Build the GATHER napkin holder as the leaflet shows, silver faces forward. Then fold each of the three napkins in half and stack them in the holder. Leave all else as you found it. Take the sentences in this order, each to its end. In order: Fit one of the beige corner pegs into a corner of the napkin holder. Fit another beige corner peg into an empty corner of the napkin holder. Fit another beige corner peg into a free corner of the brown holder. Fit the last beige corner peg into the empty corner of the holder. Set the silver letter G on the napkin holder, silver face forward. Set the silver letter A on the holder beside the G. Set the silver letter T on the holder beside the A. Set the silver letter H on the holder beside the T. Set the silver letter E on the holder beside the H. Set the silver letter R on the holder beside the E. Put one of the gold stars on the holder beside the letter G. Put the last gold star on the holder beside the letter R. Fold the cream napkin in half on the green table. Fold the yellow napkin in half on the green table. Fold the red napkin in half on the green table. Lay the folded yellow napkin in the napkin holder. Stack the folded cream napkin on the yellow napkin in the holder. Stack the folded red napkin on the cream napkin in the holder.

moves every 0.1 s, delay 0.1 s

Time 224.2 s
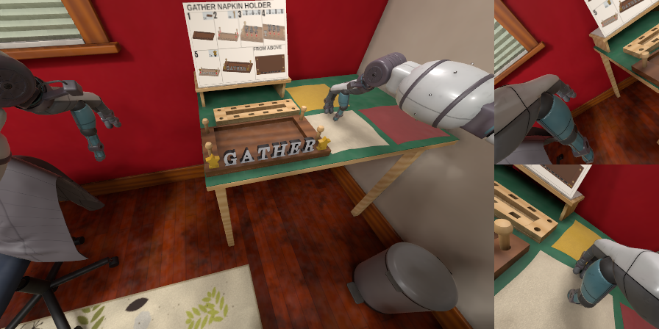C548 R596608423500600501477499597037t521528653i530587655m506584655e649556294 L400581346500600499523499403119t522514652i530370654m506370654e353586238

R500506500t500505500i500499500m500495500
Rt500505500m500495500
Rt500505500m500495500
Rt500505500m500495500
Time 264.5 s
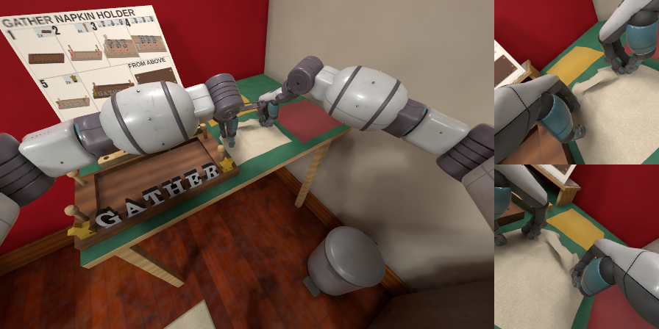C548 R522608404501600499439501579000t523559649i530572653m506554651e626567313 L483610380501600499530499405040t521472653i530412654m506412654e390559295

R500494500501500501500 Lm500498501
R500493500
R501493500
R500494501
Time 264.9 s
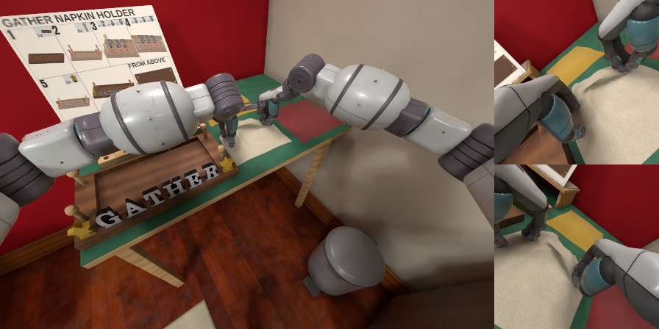C548 R522606403500600500439500579000t523559649i529572653m506554651e627566313 L483609380501600499530499405040t521472653i530412654m506412654e390559295

R500497501
hold
Lm499498501
L500500500
hold
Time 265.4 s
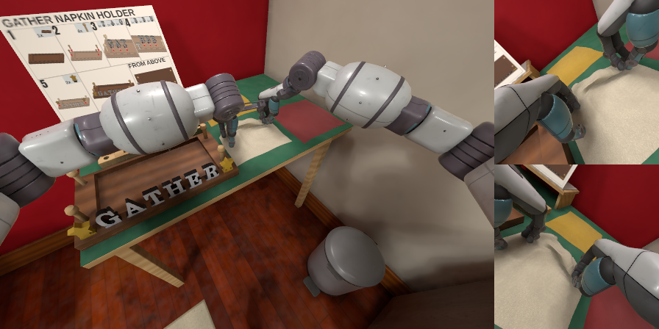C548 R522604404500600500439500579000t523559649i529572653m506554651e627566313 L483609380501600499530499405040t521472653i530412654m506412655e390559295

hold
hold
Lm500499500
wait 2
L500502500
L500503500501500500500
L500503500
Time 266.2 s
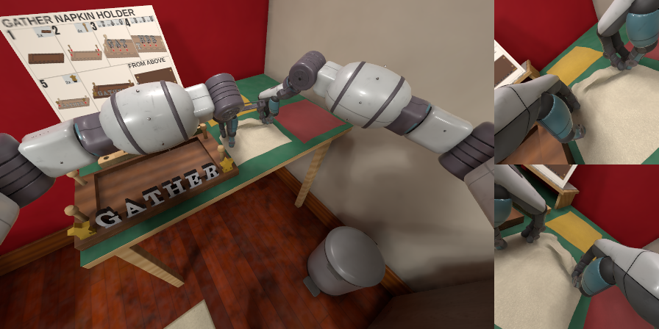C548 R522604404500600500439500579000t523559649i529572653m506554651e627566313 L483610380501600499530499405040t521472653i530412654m505412654e390559295

L500503500m501499500
L500504500t500501500
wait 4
L500504500
L500504500499500500500m499499501
hold
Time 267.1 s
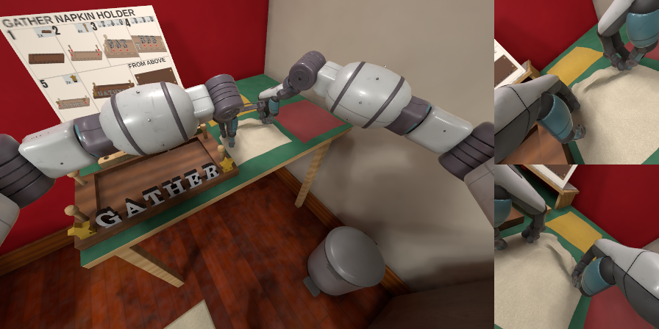C548 R522604404500600500439500579000t523559649i529572653m506554651e627566313 L483610380501600500530499405040t521472653i530412654m506411654e390560295

hold
L500504500
hold
Lm500499501
hold
Lt501500500i500499501
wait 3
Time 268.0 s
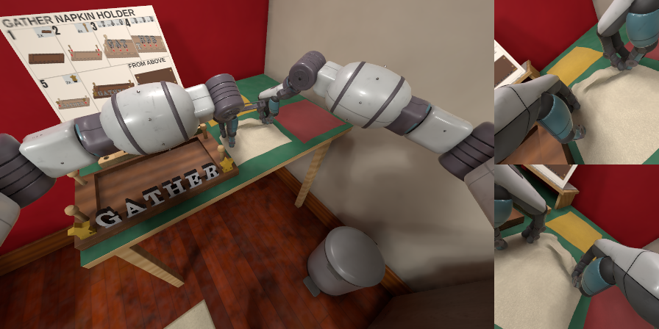C548 R522604404500600500439500579000t523559649i529572653m506554651e627566313 L483610380501600500530499405040t522472653i530413655m506412654e390560295

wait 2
Li501498500
hold
L500504500498500500500
Li500498500
hold
Li500498500m500499501
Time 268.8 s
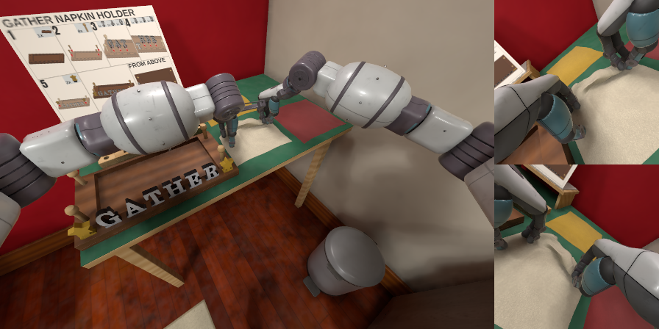C548 R522604404500600500439500579000t523559649i529572653m506554651e627566313 L483610380501600499530499405040t522472653i530412655m506412654e390560296

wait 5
L500504500498500499500
hold
hold
hold
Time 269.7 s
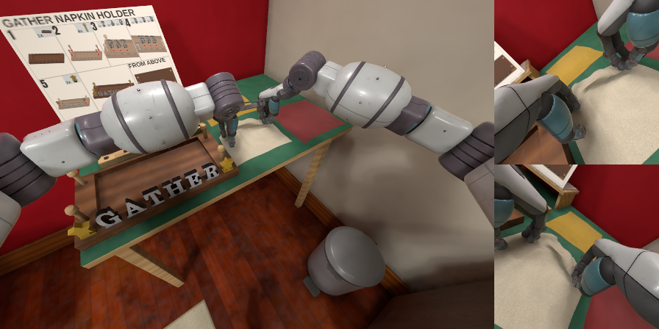C548 R522604404500600500439500579000t523559649i529572653m506554651e627566313 L483610380501600498530498405040t522472653i530412654m506412654e390559296

hold
hold
hold
hold
Li499499501
Lm500498501
hold
hold
Li500499500
hold
hold
hold
hold
hold
hold
hold
Li500499500
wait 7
Lt500501500i500498500m500497500
Lt500503500i500496500m500495500
L500504500500500500500
Li500496500m500495501
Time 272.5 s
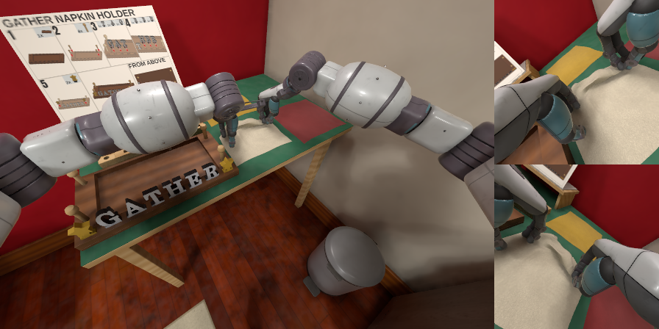C548 R522604404500600500439500579000t523559649i529572653m506554651e627566313 L483610380501600498530498405043t522474653i530411654m506410654e390560296

L499504500500500500500i500495500
hold
Li500496501
hold
Lm500496502
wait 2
